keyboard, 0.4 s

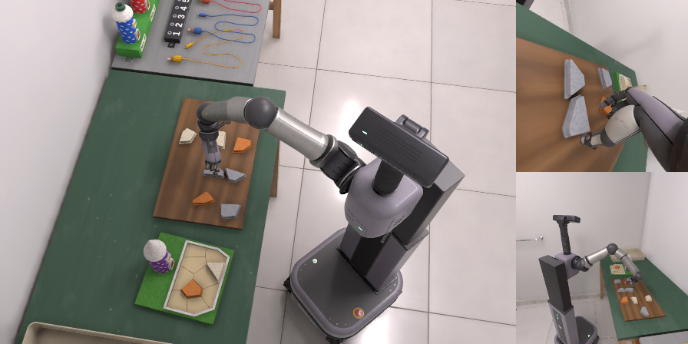R -179 1638 854, -25 96 -9, 34 0 -94, 38, tips 12 5 105, 13 73 105, 5 37 62, -8 34 55. Base. Camera 2614, -1 89 45, 100 1 0

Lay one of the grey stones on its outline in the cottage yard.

> d1 f9 w5 i1 e9 l4 x1
